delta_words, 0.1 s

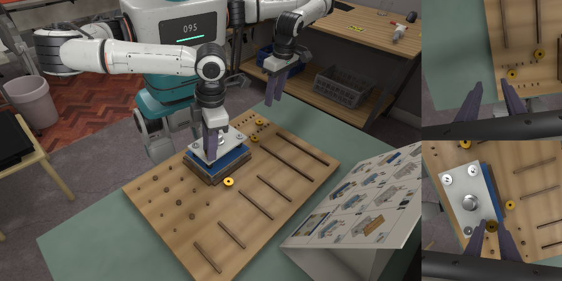R 4 497 477, 0 100 0, 28 0 -96, 27. L 228 516 752, 0 100 0, -74 0 -68, 42. Base. Camera 619, 1 69 72, 100 -1 0

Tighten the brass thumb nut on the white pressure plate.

R right 0 cw 2 close 5 L right 0 B500500500
